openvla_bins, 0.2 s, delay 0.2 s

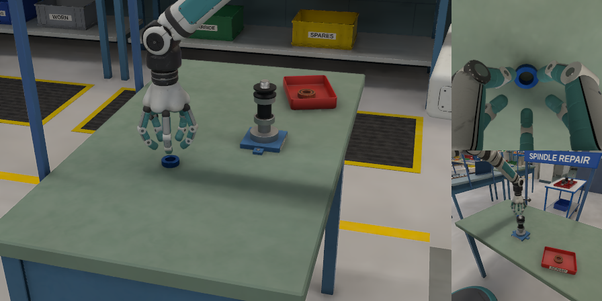R -132 -22 1486, 2 89 46, 62 35 -70, 53, tips 0 -35 147, 33 -11 147, 20 28 146, -20 28 146, -33 -11 146. Base. Camera 724, -2 -89 -46

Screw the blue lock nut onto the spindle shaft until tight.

128 129 128 128 128 128 86 128 128 128 128 128 128 128 128 128 128 128 128 128 128 128 128 128 128
